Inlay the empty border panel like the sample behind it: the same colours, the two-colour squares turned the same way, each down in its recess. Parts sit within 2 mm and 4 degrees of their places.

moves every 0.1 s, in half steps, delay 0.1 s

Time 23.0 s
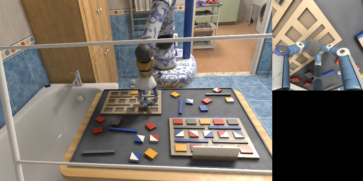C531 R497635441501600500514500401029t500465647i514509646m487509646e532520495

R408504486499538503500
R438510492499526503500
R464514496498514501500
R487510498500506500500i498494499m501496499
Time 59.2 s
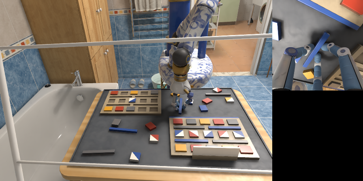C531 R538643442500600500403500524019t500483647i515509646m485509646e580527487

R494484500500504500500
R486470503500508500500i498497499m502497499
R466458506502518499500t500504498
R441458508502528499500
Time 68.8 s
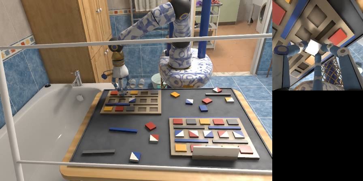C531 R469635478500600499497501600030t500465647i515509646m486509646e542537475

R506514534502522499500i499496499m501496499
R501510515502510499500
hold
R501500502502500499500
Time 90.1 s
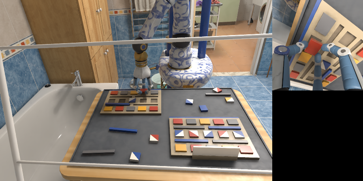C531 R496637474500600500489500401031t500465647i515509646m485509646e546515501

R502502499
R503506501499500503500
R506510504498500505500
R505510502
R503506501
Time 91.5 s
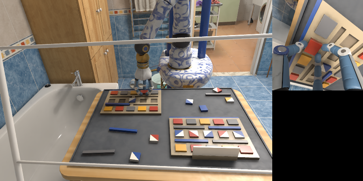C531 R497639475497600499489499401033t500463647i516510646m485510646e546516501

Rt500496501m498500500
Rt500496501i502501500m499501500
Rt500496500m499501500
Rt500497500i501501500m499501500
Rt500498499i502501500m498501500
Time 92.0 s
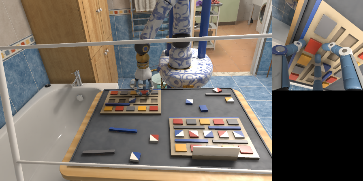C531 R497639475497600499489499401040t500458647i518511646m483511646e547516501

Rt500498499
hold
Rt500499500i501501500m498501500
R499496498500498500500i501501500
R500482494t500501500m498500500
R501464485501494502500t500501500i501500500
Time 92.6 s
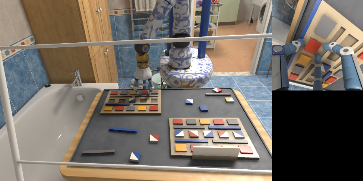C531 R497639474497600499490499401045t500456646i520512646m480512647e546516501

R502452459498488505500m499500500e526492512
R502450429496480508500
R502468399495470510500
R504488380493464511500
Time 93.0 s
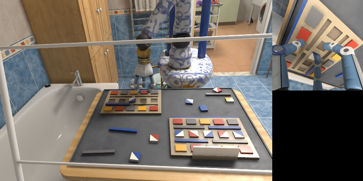C531 R497630464493600497501497400045t500457646i521512646m479512647e551514503

R504500367491462510500
R505502365489460510500
R503500365487460511500
R503500365486460509500
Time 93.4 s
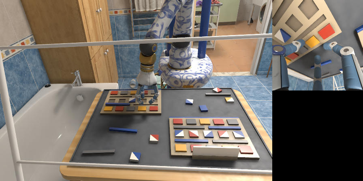C531 R498629436488599489529493405045t500457646i521512646m479512647e551520493

R503500365484460508500e486542450
R503502365484458508500
R503500365484458508500
R501500366483460506500
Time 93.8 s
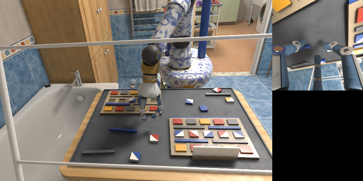C531 R498629408487596477556488418045t500457646i521512646m479512647e549529482

R501500366482460504500
R500500368482460504500
R498500380484464502500
R497500395485470501500
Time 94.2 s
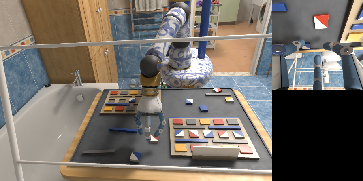C531 R499629380493593465577483438045t500457646i521512646m479512647e541542471

R497500425487478500500
R498500454492486501500
R498500477494492500500
hold
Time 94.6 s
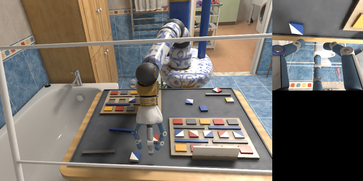C531 R499629366498591459585480451045t500457646i521512646m479512647e534557465

hold
hold
B500499500
B500494500
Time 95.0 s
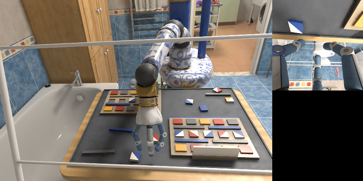C531 R499629365498591458585479452045t500457646i521512646m479512647e534558464

B500483500
B500471500
B500460500
B500452500
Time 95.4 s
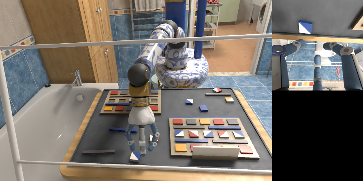C531 R490629366498590457585479452045t500457646i521512646m479512647e527558465

B500446500
B500444500
B500444500
B500448500
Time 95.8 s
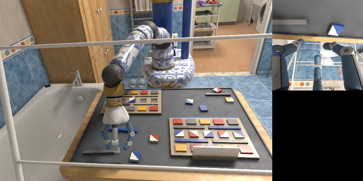C531 R468629369498590457585479452045t500457646i521512646m479512647e506558468

B500456499
B500465499
B500475500
B500487500
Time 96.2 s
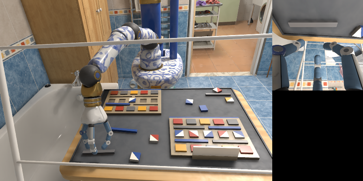C531 R450629371498590457585479452045t500457646i521512646m479512647e487558470

hold
hold
hold
hold
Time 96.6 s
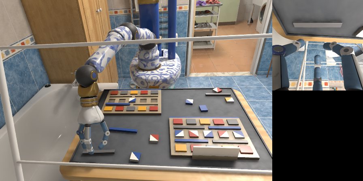C531 R449629371498590457585479452045t500457646i521512646m479512647e483558471

Rt500499501i502501501m498501501
Rt500486502i516509504m484509504
Rt500464498i538522502m463522502
Rt500445486i557533492m442534491
Rt500454483i557533481m443533481
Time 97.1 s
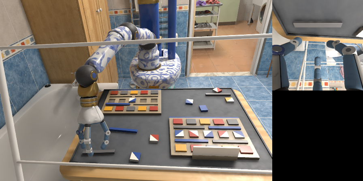C531 R449629371498590457585479452078t500442648i536521650m464521651e483558471

Rt500469483i540523480m460523480
Rt500486490i521512485m479512485
Ri509505492
Rm497502496
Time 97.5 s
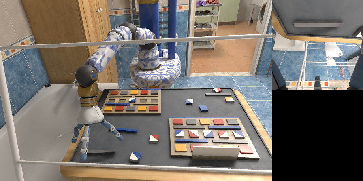C531 R448629371498590457585479452142t500396633i592553632m408553632e483558471

hold
Rt500500499
R500504500t500504503i496498503m503498503
R500522500t500510508i491495507m508495506
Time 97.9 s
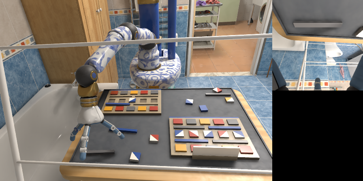C531 R448629371498590457585479452142t500391627i595555629m406555629e483558471

R500538500t500512510i489494508m511493509
R499544498t500512509i490494507m510494507
R500538500t500512509i492495506m508495506
R500522500t500512507i492495506m508495506
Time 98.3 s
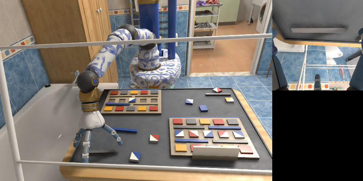C531 R448636371498591458585479452142t500403637i585549637m415549637e483561470

Rt500511507i489494508m511494508
Rt500509505i489494507m511494507
Rt500507502i489494504m511494504
Rt500507501i491495502m505497502
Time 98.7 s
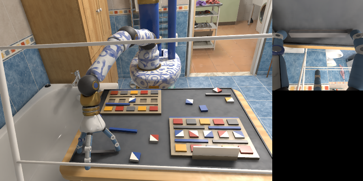C531 R448639371498590457585479452142t500417646i574543645m426543645e483562469

Rt500505500i497498501m504498501
Rt500496499i498498502m502499501
Rt500496499i493495503m507496502
hold
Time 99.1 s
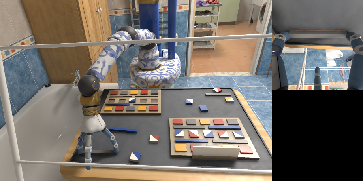C531 R448639371498590457585479452142t500421646i569541646m433539647e483562469

Rt500504502i491494501m508495501
R501494502t500507503i494496500
R501480508t500508504i496496500m504497500
R505466520t500506503i497494501
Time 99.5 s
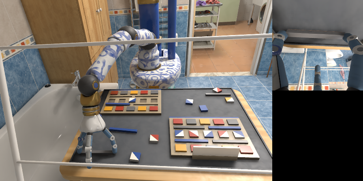C531 R448638371498590457585479452134t500417646i562538647m441534649e483561469

R508460542i496493501
R513470561
R515494573
R515518567
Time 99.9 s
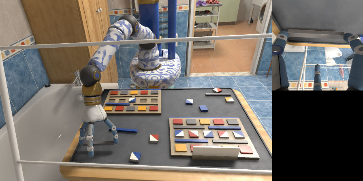C531 R450632379498590457585479452132t500418647i563538647m443533649e485548475

R512532545t499504501i496493502
R504532524
R501522508
hold
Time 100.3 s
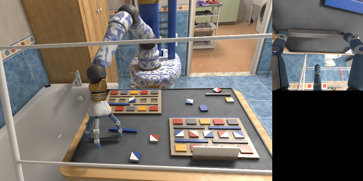C531 R452637389498590457585479452133t500418646i564538647m443533649e485541480

hold
R500500500t499504502
R500502500t500502501i498497501
R500500500t500500499i501500500
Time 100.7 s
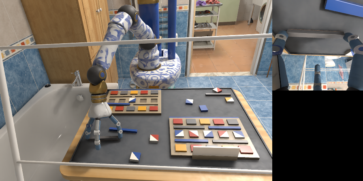C531 R452638389498590457585479452133t500417646i564537647m443533649e485541480

R500496500t500499500i501501500m499501500
R500488500t500498500i502501500m498501500
R500482500t500498500i502501500m497502500
R501476502t500496498i506503499m490506499
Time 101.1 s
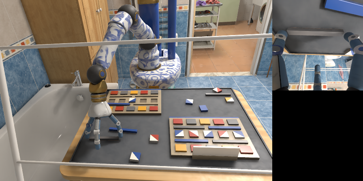C531 R452636389498590457585479452138t500415646i566539647m441534649e485541480

R501474502t500491494i510506496m484509495
R500480500t500493495i510506495m484509494
Rt500498497
Rt500501500i504502498m494504497
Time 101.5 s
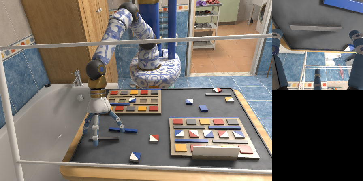C531 R452632389498590457585479452142t500407641i576544643m426542644e486539481

Rt500502501
Rm499501499
hold
hold
Rt500501501i499499501m501500500
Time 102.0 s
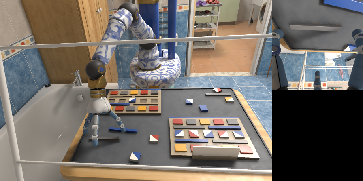C531 R453632389498590457585479452142t500409642i578545642m422545642e486539481

Rt500504502i497498502m503498502
Rt500507504i494497504m505497504
Rt500507504i494496504m506497504
Rt500505503i495497503
hold
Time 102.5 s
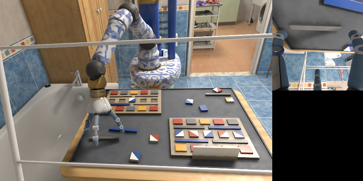C531 R453632389498590457585479452142t500416646i573542645m427542646e486539481

Rm501499501
hold
Rt500503500i497498500m503498500
R499496503504508499500t500508500i492496500m508495500
R498492505508518499500t500511500i489494500m510494500
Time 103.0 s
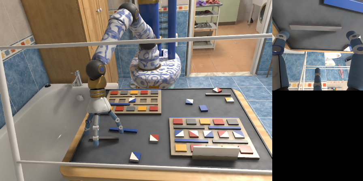C531 R452632389498591458585479451142t500420647i569540647m431540647e486539481

R499494509518540498500t500510500i490494500m509494500
R496498512527564492500t500508500i490494500m509495500
R493500515535586485500t500506500i490494500m509495500
R488500519538598480500t500505500i490494500m509495500
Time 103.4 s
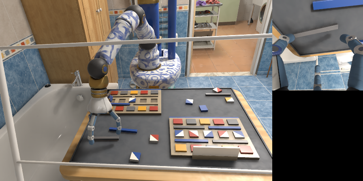C531 R451631392490596473562485423116t500433647i556532647m443533647e493542477

R488508519532592478500t500506500i490494500m509495500
R490516519524576479500t500507500i490494500m509495500
R492528513514550485500t500508500i490494500m510495500
R496532508507526489500t500508500i490494500m510494500
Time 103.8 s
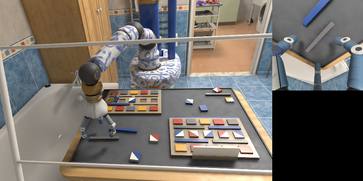C531 R449634396497600498505498400094t500440647i544525647m453527647e491557469

R499522503502510495500t500509500i490494500m510494500
R498508501t500509500i490494500m510494500
Rt500508500i489494500m511494500
R500500500500500500500t500510500i495498500m511494500
